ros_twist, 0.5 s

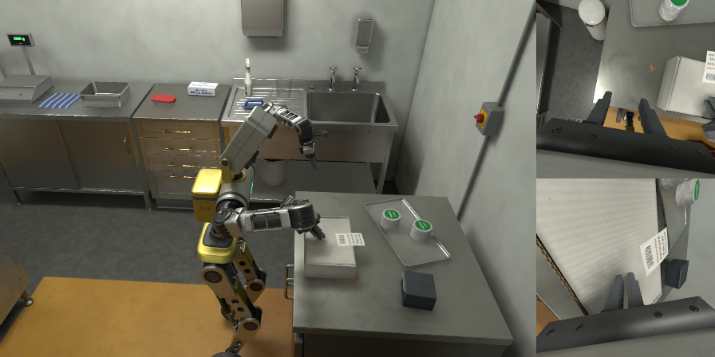R 412 -57 95, 67 -7 -74, 74 2 67, 8. L 376 260 252, 31 0 -95, 1 -100 0, 48. Base. Camera 302 -1320 1308, -7 81 -59, 100 9 0

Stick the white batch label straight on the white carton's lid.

right_twist: {linear: {x: -0.007, y: 0.001, z: 0.090}, angular: {x: 0.00, y: 0.00, z: 0.00}}
right_gripper: {position: 0.009}
left_twist: {linear: {x: 0.000, y: 0.000, z: 0.000}, angular: {x: 0.00, y: 0.00, z: 0.00}}
left_gripper: {position: 0.048}
cmd_vel: {linear: {x: 0.000, y: 0.000}, angular: {z: 0.000}}
